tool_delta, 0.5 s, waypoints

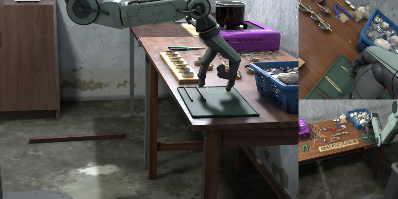R 217 445 1516, -20 98 -4, 96 21 19, 47, tips 19 10 149, 20 101 150, 8 52 89, -13 49 79. Camera 480, 0 31 95, 100 -1 0

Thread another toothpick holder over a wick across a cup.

R497512489498500500480t503515480i503486480m500500500r500500499
